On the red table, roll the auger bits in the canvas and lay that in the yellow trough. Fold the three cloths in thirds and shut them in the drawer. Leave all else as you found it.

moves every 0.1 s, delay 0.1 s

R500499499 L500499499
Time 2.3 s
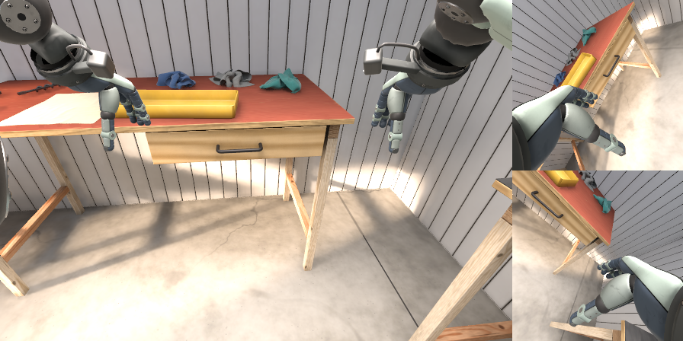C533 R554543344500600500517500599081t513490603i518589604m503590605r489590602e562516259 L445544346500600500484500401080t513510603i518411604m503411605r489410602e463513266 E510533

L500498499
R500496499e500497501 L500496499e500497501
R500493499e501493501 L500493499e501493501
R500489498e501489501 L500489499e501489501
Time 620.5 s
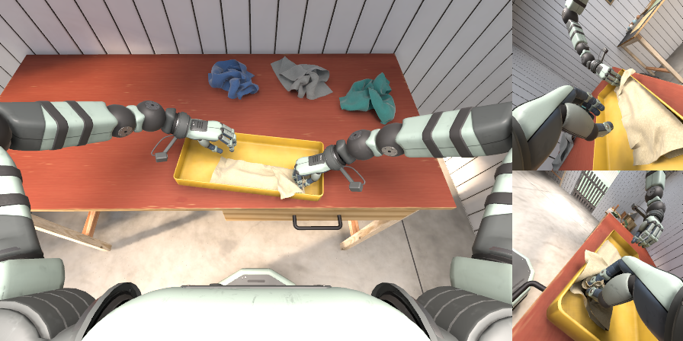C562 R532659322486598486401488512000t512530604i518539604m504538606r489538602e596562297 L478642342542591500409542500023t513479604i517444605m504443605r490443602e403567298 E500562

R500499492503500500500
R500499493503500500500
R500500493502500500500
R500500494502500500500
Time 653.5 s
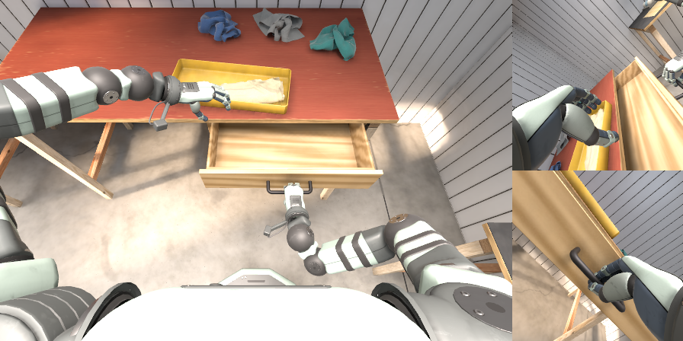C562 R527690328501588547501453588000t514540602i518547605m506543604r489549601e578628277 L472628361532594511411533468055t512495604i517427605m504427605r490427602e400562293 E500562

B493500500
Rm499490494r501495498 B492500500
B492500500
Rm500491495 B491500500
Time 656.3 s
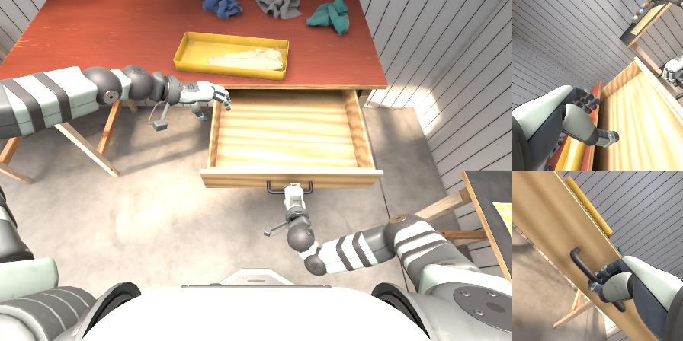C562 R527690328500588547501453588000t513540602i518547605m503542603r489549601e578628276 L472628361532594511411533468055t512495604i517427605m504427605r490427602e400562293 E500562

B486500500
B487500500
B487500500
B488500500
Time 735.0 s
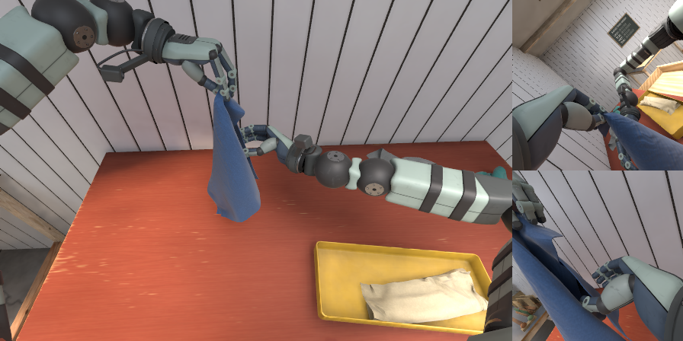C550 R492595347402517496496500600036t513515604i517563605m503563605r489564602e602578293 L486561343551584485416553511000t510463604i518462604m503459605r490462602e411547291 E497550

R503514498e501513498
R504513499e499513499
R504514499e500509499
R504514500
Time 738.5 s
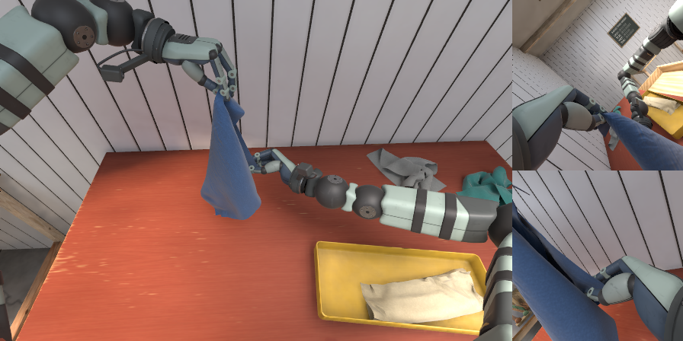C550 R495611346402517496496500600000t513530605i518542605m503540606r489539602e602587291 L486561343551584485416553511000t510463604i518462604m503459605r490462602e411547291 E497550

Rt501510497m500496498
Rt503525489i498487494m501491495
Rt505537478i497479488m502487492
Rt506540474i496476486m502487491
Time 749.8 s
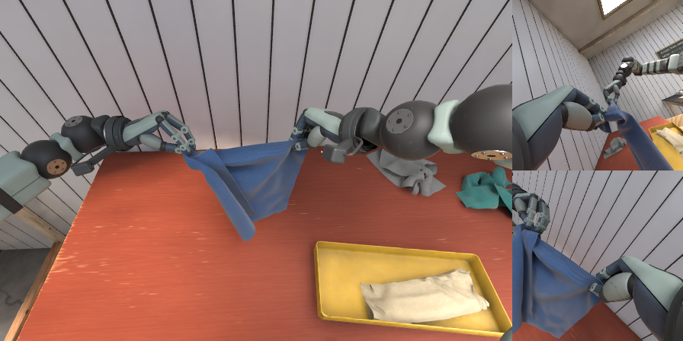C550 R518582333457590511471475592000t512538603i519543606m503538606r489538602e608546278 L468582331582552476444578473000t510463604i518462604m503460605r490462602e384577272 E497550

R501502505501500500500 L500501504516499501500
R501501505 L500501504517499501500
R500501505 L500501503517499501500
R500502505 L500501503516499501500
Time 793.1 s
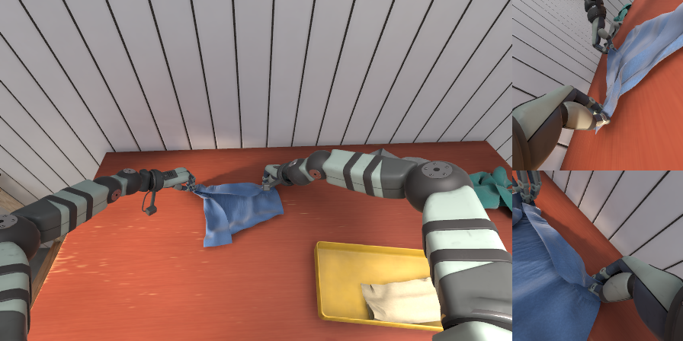C550 R509664370478597493470500595000t512538603i519543606m503538606r489538602e574583308 L445666369526594523420534451000t514467605i518455606m503461605r489461603e401592288 E497550

R499484498502500501500 L499485495506506498500
R499475496503500501500 L498478493509509498500e491497493
R499470493502500502500 L498473492511510497500
R500467491502500502500 L498469490512510496500
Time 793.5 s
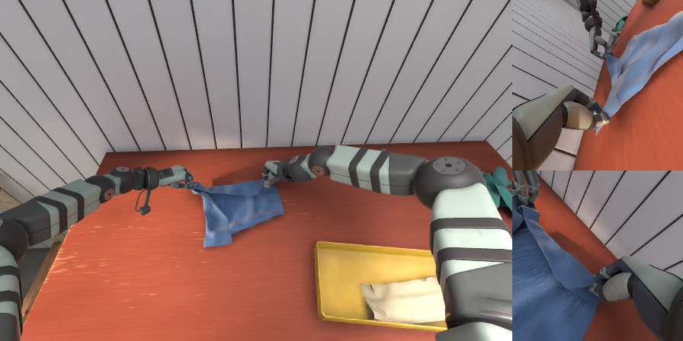C550 R509655368476597496470497595000t512538603i519543606m503538606r489538602e578578307 L445658367531590530416541464000t514467605i518455606m503461605r489461603e397590285 E497550

R501468490502500502500 L499467488512510496500
R502469489501500502500 L500468486511509497500
R501469488501500502500 L500468486511508497500
R501468488501499502500 L500468485511508496500
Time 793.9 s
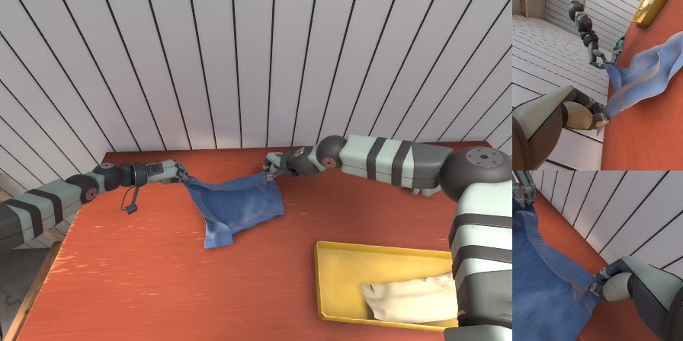C550 R509642364473596498470494595000t512538603i519543606m503538606r489538602e583570305 L445645363540582540415550483000t514467605i518455606m503461605r489461603e391585280 E497550

R501469488501499502500e511489494 L499469485511507496500
R501469488501500502500 L500468485511507496500
R501470488501500502500 L500469486511507497500
R502469489501500503500 L500469486511508497500
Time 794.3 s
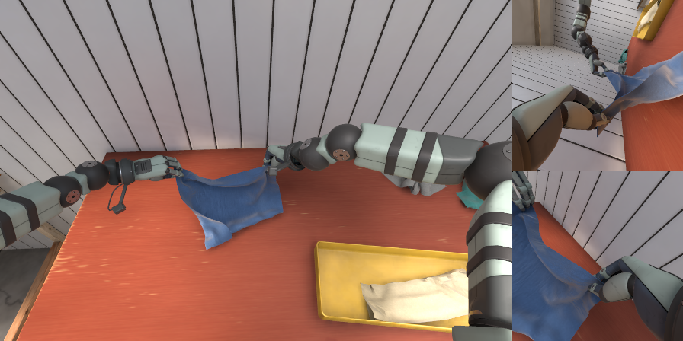C550 R509630360470595499470491595000t512538603i519543606m503538606r489538602e588565302 L445632358549573548417555500000t514467605i518455606m503461605r489461603e386581274 E497550

R501469488501500503500 L500469486510508497500
R502469489501500502500 L500468487509507497500e494496490
R501468489501500502500 L500468487509507497500
R502469489501500502500 L500468487508507497500
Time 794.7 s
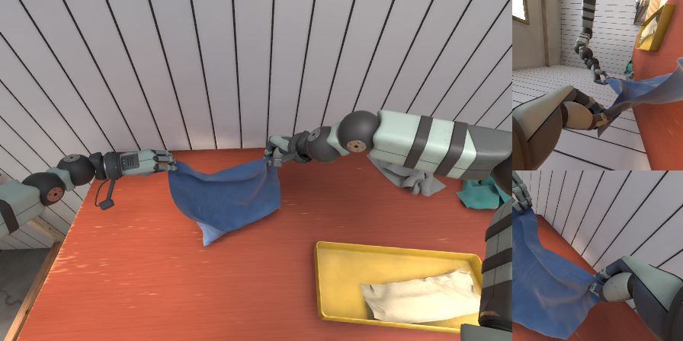C550 R509617356466594501471489595000t512538603i519543606m503538606r489538602e592559299 L444619353557564552420558516000t514467605i518455606m503461605r489461603e382579269 E497550

R501469489501499502500 L501468488507506498500
R501468489501499503500 L501467489507506499500
R502469489501500503500 L501468489506506499500
R502469489502500502500e506491492 L501467489506507498500
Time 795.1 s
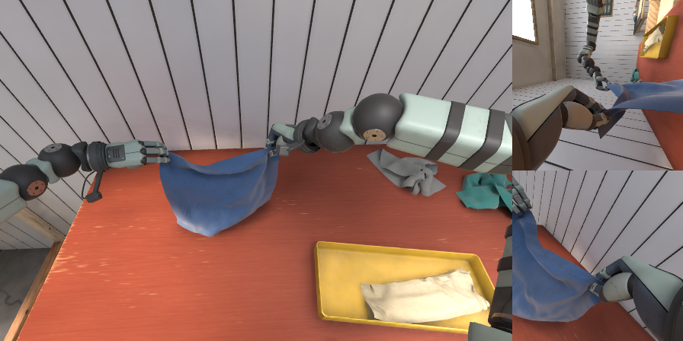C550 R509604352463593502470486595000t512538603i519543606m503538606r489538602e594553295 L445605349563557553423557529000t514467605i518455606m503461605r489461603e380574265 E497550

R502469490502500502500 L501468489506506498500
R501471491501500502500 L500470490507506499500
R501474491501499502500 L500473490506505499500
R501479493 L501479492504504499500
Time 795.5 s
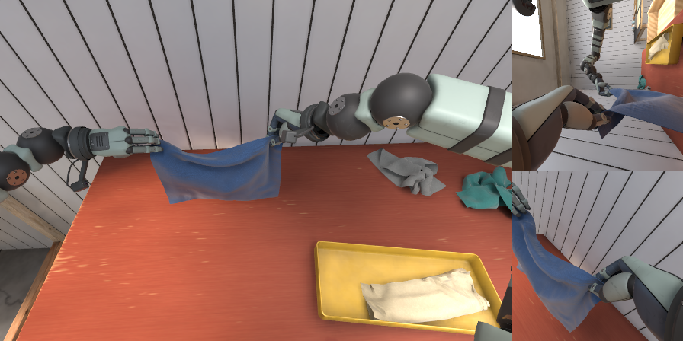C550 R509592348461592504470483594000t512538603i519543606m503538606r489538602e596549292 L445593345568551552427556540000t514467605i518455606m503461605r489461603e379572263 E497550

R502485494500500502500 L501485494503503499500
R501493497500500501500 L501492497
R501497499
L501499499
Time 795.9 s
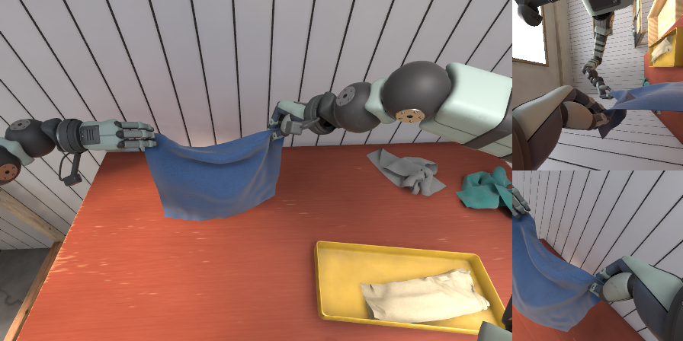C550 R509589347459591504470483594000t512538603i519543606m503538606r489538602e597547291 L445589344570549551429555544000t514467605i518455606m503461605r489461603e379571262 E497550

hold
R501500498
hold
hold
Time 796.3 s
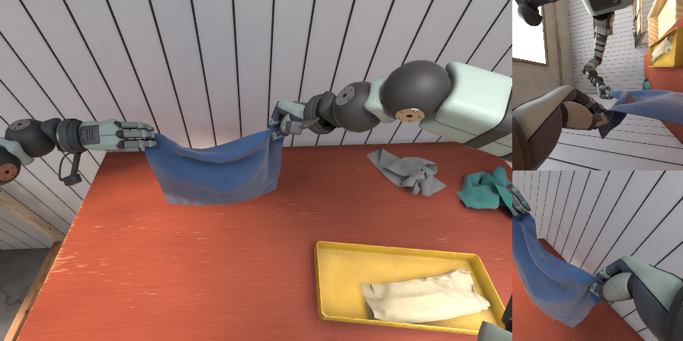C550 R509589347460591504470483594000t512538603i519543606m503538606r489538602e597547291 L445589343570549551429555544000t514467605i518455606m503461605r489461603e379571262 E497550

hold
hold
hold
hold
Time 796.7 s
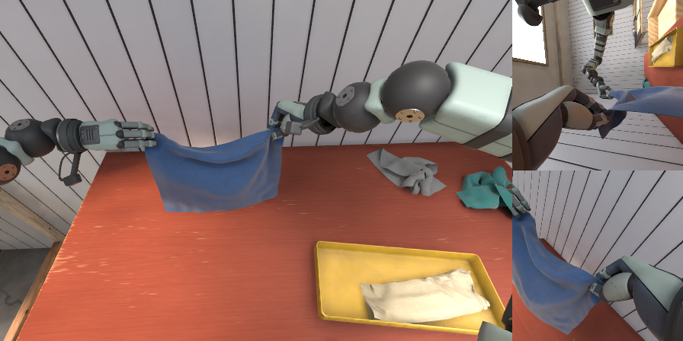C550 R509589347460591504470483594000t512538603i519543606m503538606r489538602e597547291 L445589344570549551429555543000t514467605i518455606m503461605r489461603e379571262 E497550

hold
hold
hold
hold
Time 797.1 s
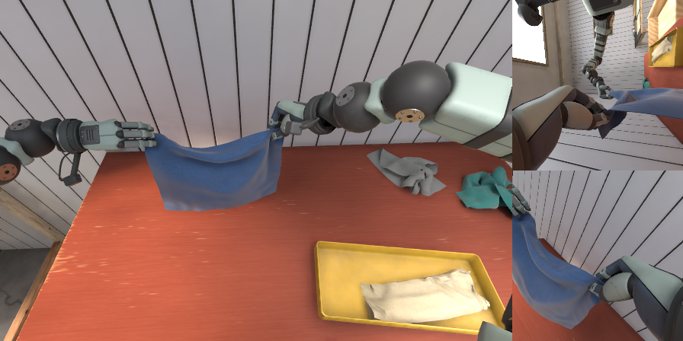C550 R509589347460591504470483594000t512538603i519543606m503538606r489538602e597547291 L445589344570549551429555544000t514467605i518455606m503461605r489461603e379571262 E497550

hold
hold
hold
hold
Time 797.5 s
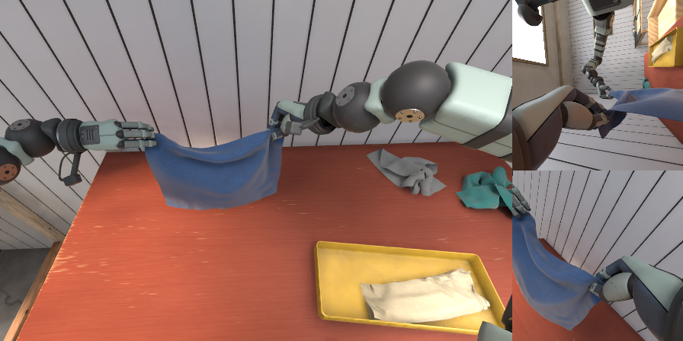C550 R509589347460591504470483594000t512538603i519543606m503538606r489538602e597547291 L445589344570549551429555544000t514467605i518455606m503461605r489461603e379571262 E497550

hold
hold
hold
hold
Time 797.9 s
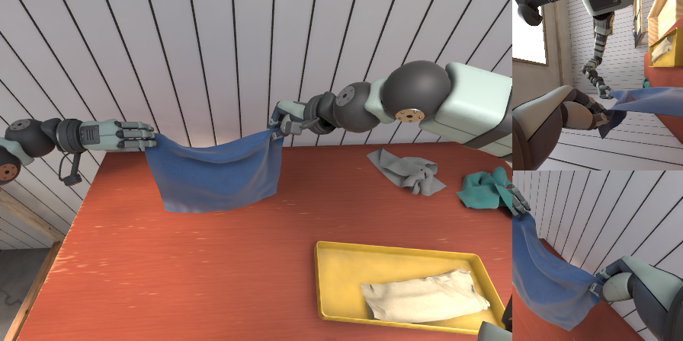C550 R509589347460591504470483594000t512538603i519543606m503538606r489538602e597547291 L445589344570549551429555544000t514467605i518455606m503461605r489461603e379571262 E497550

hold
hold
hold
hold
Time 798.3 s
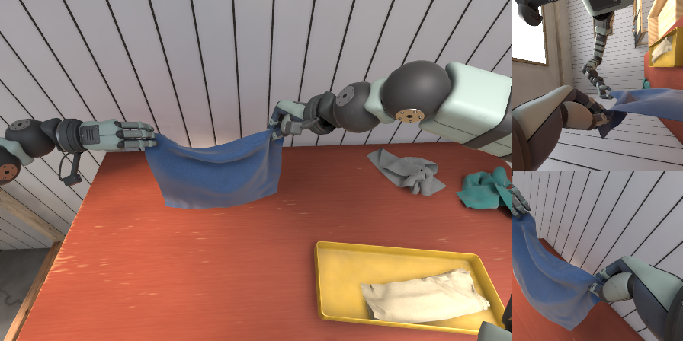C550 R509589347460591504470483594000t512538603i519543606m503538606r489538602e597547291 L445589344570549551429555544000t514467605i518455606m503461605r489461603e379571262 E497550

hold
hold
hold
hold
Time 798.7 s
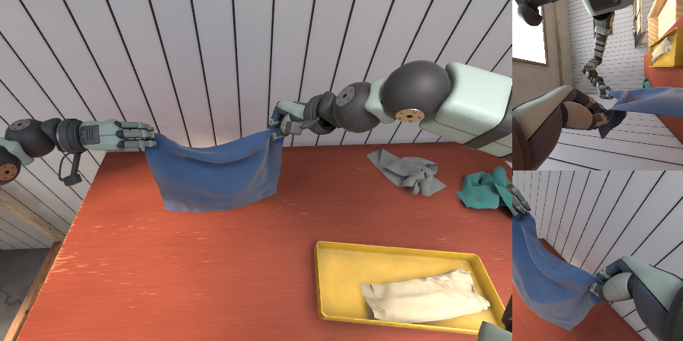C550 R509589347460591504470483594000t512538603i519543606m503538606r489538602e597547291 L445589344570549551429555544000t514467605i518455606m503461605r489461603e379571262 E497550

R505499497 L504499498500500501500
R510499496 L508499496499499501500
R516499494 L512499495498499502500
R520500493 L514498494498499502500
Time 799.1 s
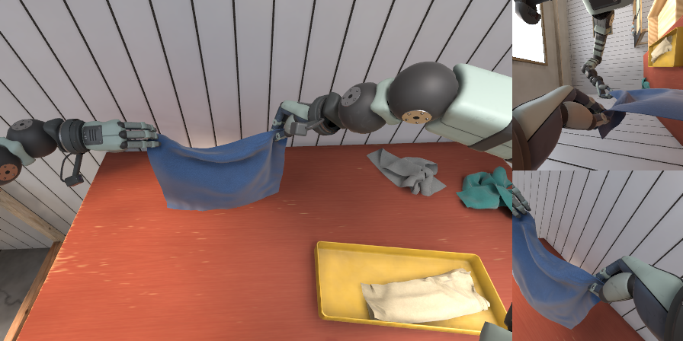C550 R513589346460591504470483594000t512538603i519543606m503538606r489538602e600548288 L447589343569551551428555542000t514467605i518455606m503461605r489461603e379570261 E497550

R521500493 L515498493497499502500
R521500493 L515499493497498502500
R519499494 L513499494498498502500
R517499494 L511499494498499502500
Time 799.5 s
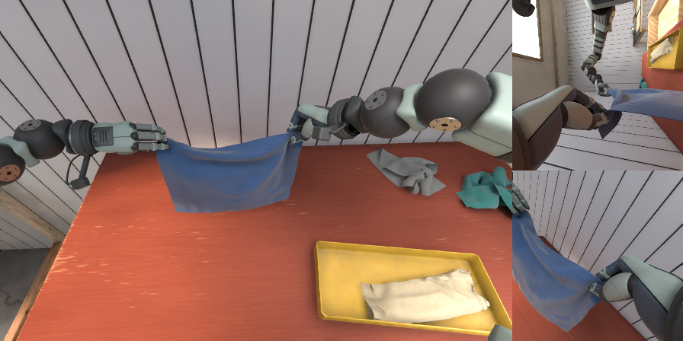C550 R521589344459591504470483594000t512538603i519543606m503538606r489538602e606550283 L453589341566555551425554538000t514467605i518455606m503461605r489461603e378569261 E497550

R513499495 L509499495498499502500
R509500496 L507499496
R505500498 L504500498
hold
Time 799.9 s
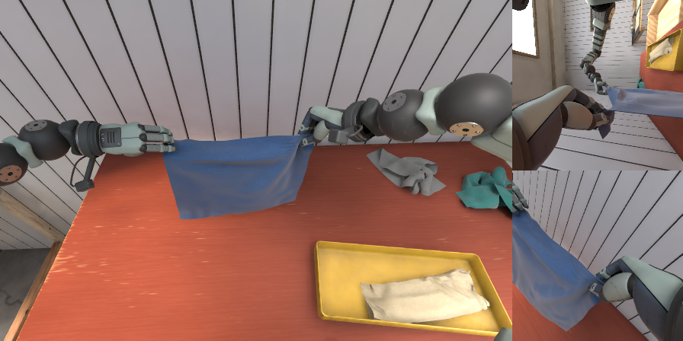C550 R524589343459591504470483594000t512538603i519543606m503538606r489538602e609551280 L455589340565557550424554536000t514467605i518455606m503461605r489461603e378568261 E497550

R500499499
hold
hold
hold
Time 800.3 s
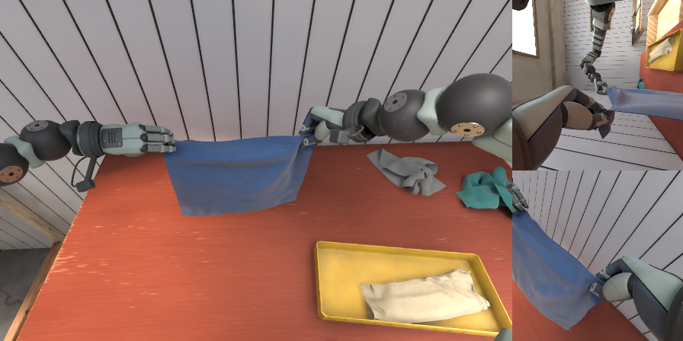C550 R525589343459591504470483594000t512538603i519543606m503538606r489538602e609551280 L455589340565557550424554537000t514467605i518455606m503461605r489461603e379568261 E497550

hold
hold
hold
hold
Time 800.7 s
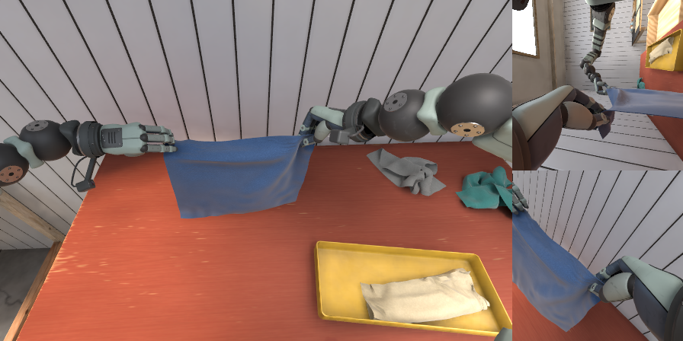C550 R524589343459591504470483594000t512538603i519543606m503538606r489538602e609551280 L455589340565557550424554537000t514467605i518455606m503461605r489461603e379568261 E497550

hold
hold
hold
hold
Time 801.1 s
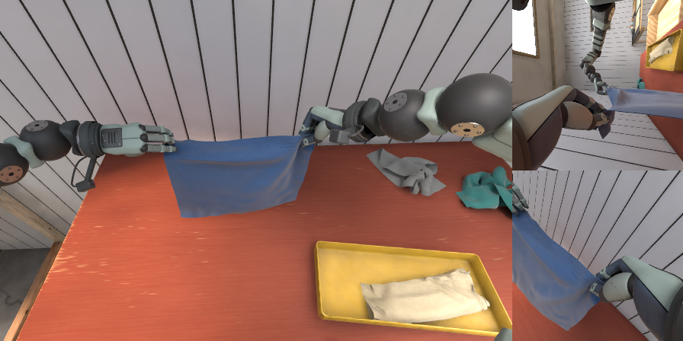C550 R524589343459591504470483594000t512538603i519543606m503538606r489538602e609551280 L455589340565557550424554537000t514467605i518455606m503461605r489461603e379568261 E497550

hold
B499500500
B495500500
B487500500
B478499500
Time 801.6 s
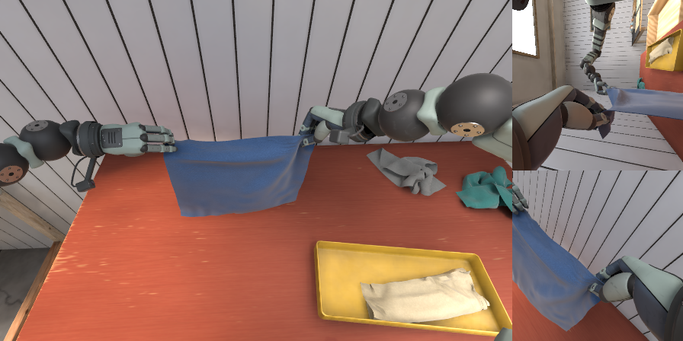C550 R524589342459591503470483594000t512538603i519543606m503538606r489538602e609551278 L455589339565557550424554536000t514467605i518455606m503461605r489461603e379568259 E497550

B469499500
B461498499
B453498499
B446498499
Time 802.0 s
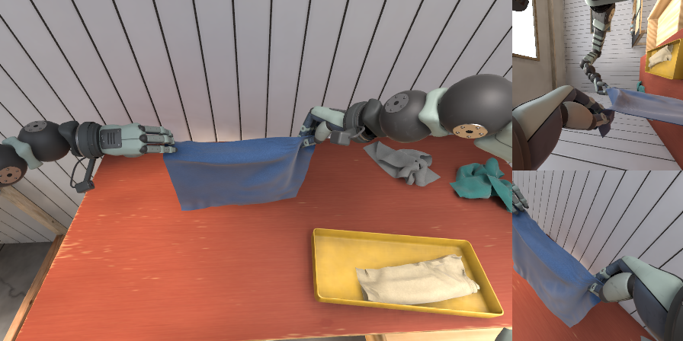C550 R525589342459591504470483594000t512538603i519543606m503538606r489538602e610551276 L456589339565557550424554537000t514467605i518455606m503461605r489461603e379568257 E497550

B441498499
B437498499
B432498499
B429498499
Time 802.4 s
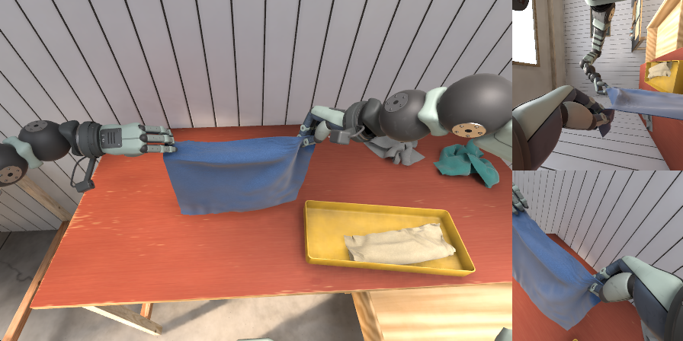C550 R525589342459591504470483594000t512538603i519543606m503538606r489538602e609551276 L455589339565557550424554537000t514467605i518455606m503461605r489461603e379568257 E497550

B426497499
B426497499
B427498499
B428498499
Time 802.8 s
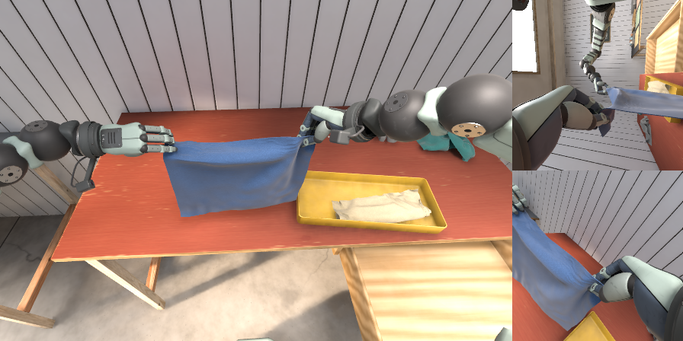C550 R524589343459591504470483594000t512538603i519543606m503538606r489538602e609551277 L455589340565557551424554537000t514467605i518455606m503461605r489461603e379568258 E497550

B431498500
B433497500
B438498499
B444498499
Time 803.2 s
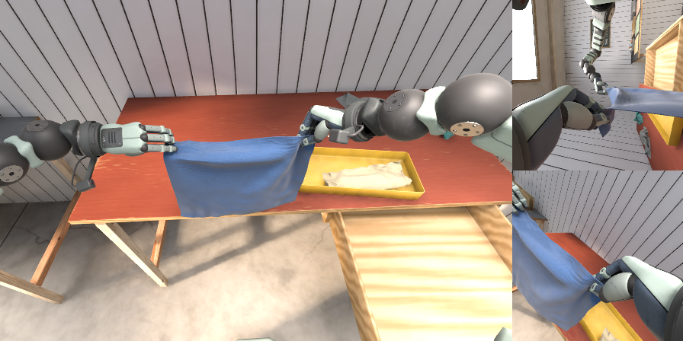C550 R525589343459591504470483594000t512538603i519543606m503538606r489538602e609551277 L455589340565557550424554537000t514467605i518455606m503461605r489461603e379568258 E497550

B451499499
B458498500
B466499500
B475499500
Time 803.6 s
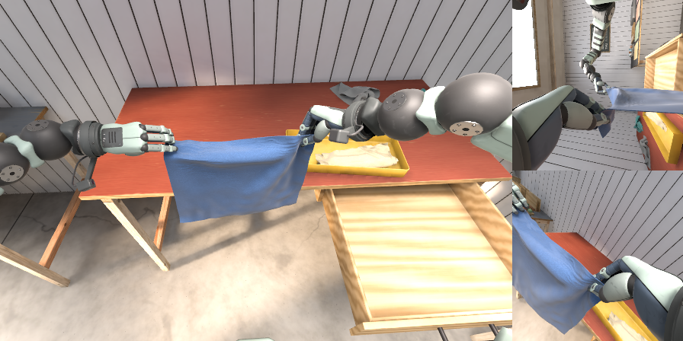C550 R524589343459591504470483594000t512538603i519543606m503538606r489538602e609551280 L455589340565557551424554537000t514467605i518455606m503461605r489461603e379568261 E497550

B483500499
hold
B498497500
B500491500
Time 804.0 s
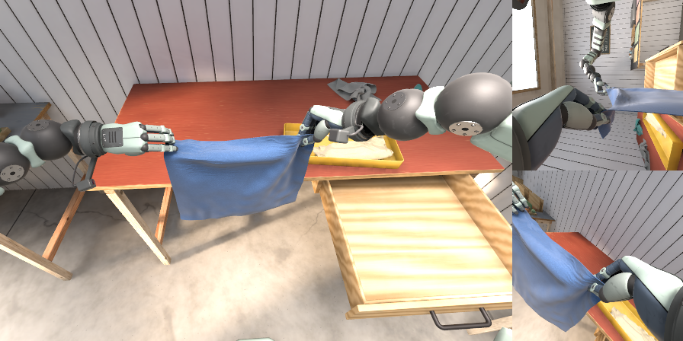C550 R524589344459591504470483594000t512538603i519543606m503538606r489538602e609551282 L455589340565557551424554537000t514467605i518455606m503461605r489461603e379568263 E497550

B500484500
B500477500
B500471501
B500464501
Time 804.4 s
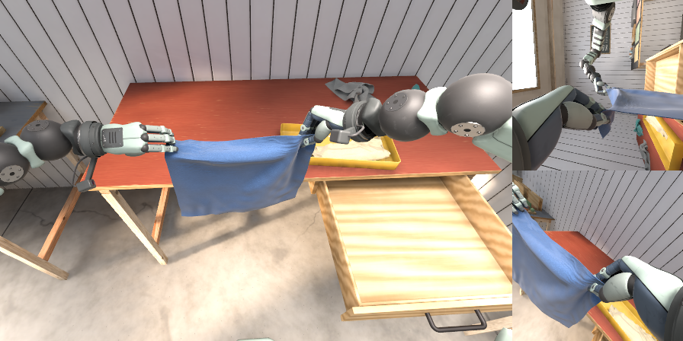C550 R525589343460591504470483594000t512538603i519543606m503538606r489538602e612551280 L456589339565557550424554537000t514467605i518455606m503461605r489461603e381568261 E497550

B500458500
B500451500
B500447500
B500442501
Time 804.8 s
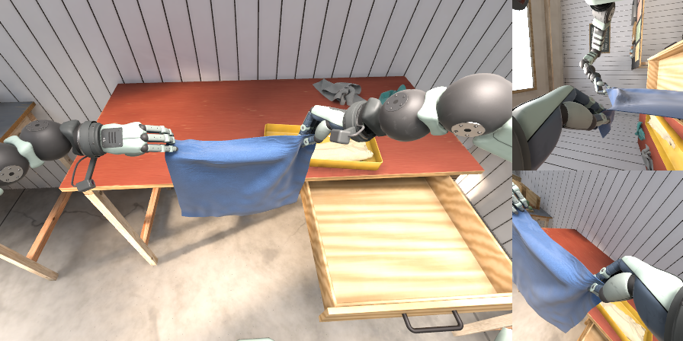C550 R525589343460591504470483594000t512538603i519543606m503538606r489538602e613551280 L456589340565557550424554537000t514467605i518455606m503461605r489461603e382568261 E497550

B500438501
B500434501
B500432500
B500429500
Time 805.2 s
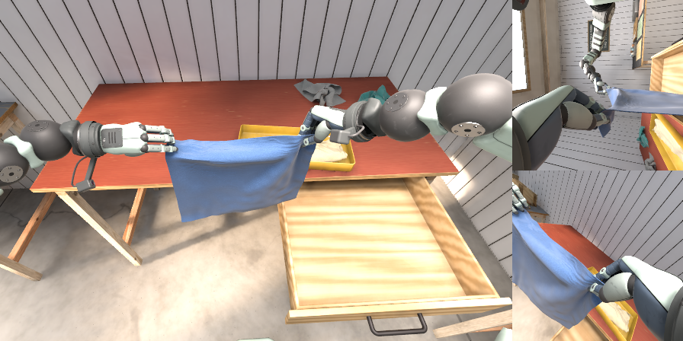C550 R525589343459591504470483594000t512538603i519543606m503538606r489538602e613551281 L456589340565557550424554537000t514467605i518455606m503461605r489461603e383568261 E497550

B500428501
B500427501
B500427501
B500428501
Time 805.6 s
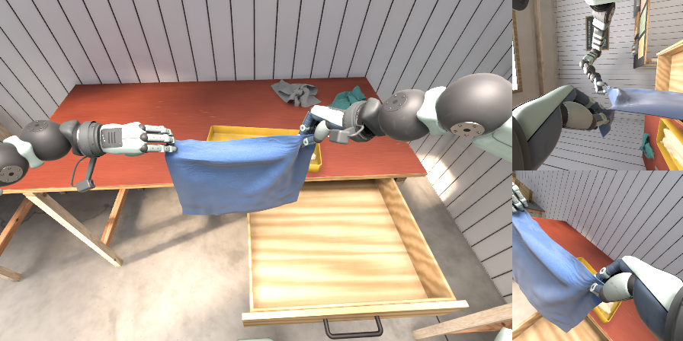C550 R524589343459591504470483594000t512538603i519543606m503538606r489538602e612551280 L455589340565557550424554537000t514467605i518455606m503461605r489461603e382568261 E497550

B500429501
B500432500
B500434500
B500438500
